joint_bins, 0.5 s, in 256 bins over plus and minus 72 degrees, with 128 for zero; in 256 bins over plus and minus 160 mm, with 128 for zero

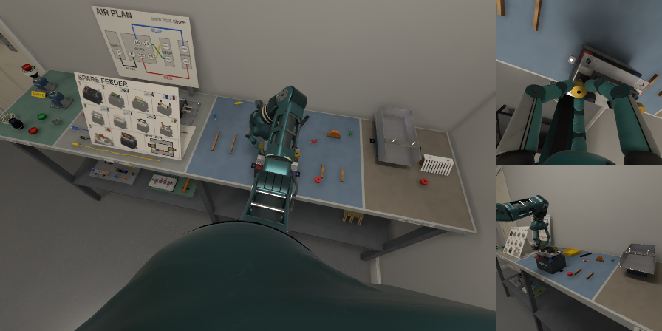R joints 23 40 66 41 -100 105, 573 -137 1013, -3 1 -100, -48 -88 0, 21, tips 0 -19 152, 16 9 152, -16 9 152. Torso joints 809. Base. Camera 97 -10 1688, 51 -8 -86, -16 -99 0

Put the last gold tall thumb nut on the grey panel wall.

125 114 154 107 155 187 9 128 128 128 128 128 128 128 128 128 128 128 128 128
